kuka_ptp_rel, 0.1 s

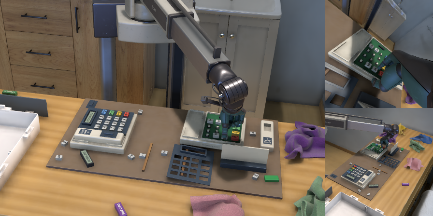R joints -14 84 288 18 -108 -142, 708 208 82, 13 -5 -99, -92 37 -14, 14, tips 15 27 122, 15 75 123, 6 36 87, -8 31 78, -19 32 70. Torso joints 711. Base. Camera 1986 -190 1025, -83 12 -54, 12 99 3

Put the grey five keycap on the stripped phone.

PTP_REL {A1 1.56, A2 0.23, A3 -6.8, A4 1.69, A5 1.10, A6 4.32}
GRIP(16.6)
